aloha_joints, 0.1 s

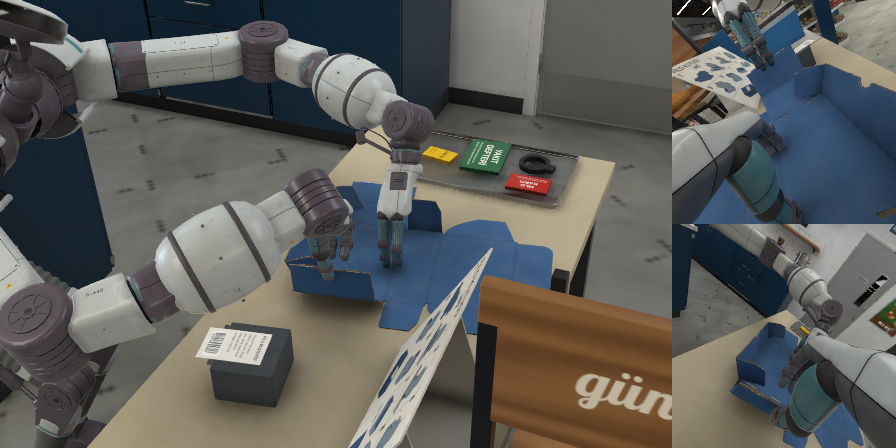R joints 116 44 -66 84 112 -78 -49, 809 -159 142, 1 9 -100, 5 100 9, 33, tips 22 29 153, 30 81 154, 5 83 154. L joints 125 31 -93 69 121 -63 -58, 881 67 22, 0 -1 -100, -6 100 -1, 90, tips 21 0 153, 30 -111 154, 6 -111 154. Torso joints 278. Base. Camera 1119 -1366 1084, -20 80 -57, 98 21 -4
[2.180, 0.540, -1.629, 1.197, 2.120, -1.098, -1.005, 0.76, 0.021, 0.000, 0.153, 0.030, -0.111, 0.154, 0.006, -0.111, 0.154, 2.032, 0.772, -1.157, 1.462, 1.962, -1.359, -0.861, 0.27, 0.022, 0.029, 0.153, 0.030, 0.081, 0.154, 0.005, 0.083, 0.154, 0.278, 0.000, 0.000, 0.000]

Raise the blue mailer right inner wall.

[2.160, 0.528, -1.640, 1.178, 2.114, -1.094, -1.016, 0.75, 0.021, -0.003, 0.153, 0.030, -0.113, 0.155, 0.006, -0.113, 0.155, 2.044, 0.767, -1.132, 1.400, 2.001, -1.319, -0.856, 0.27, 0.022, 0.031, 0.153, 0.030, 0.083, 0.154, 0.005, 0.084, 0.154, 0.278, 0.000, 0.000, 0.000]
